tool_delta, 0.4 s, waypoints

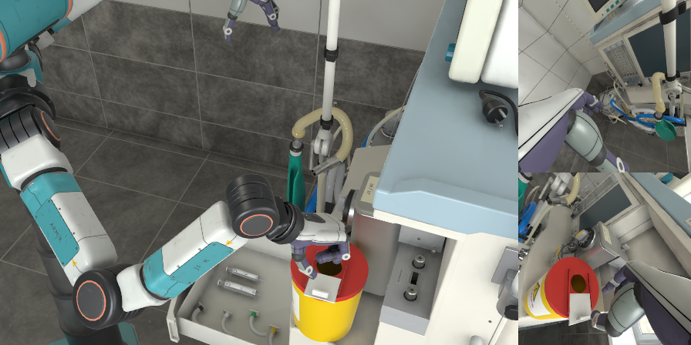R 109 773 616, 22 96 -17, 84 -9 54, 18, tips 15 22 122, 15 72 123, 6 36 87, -8 32 78, -18 33 70. L -17 618 1145, 0 100 0, -92 0 -39, 93, tips 15 10 122, 21 -103 119, 4 -105 123, -13 -106 119, -28 -101 98. Camera 1225, 0 67 74, 100 0 0

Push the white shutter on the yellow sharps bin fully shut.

R494492502511476469499t500500500i500500500r500500500l501500500 L500500500
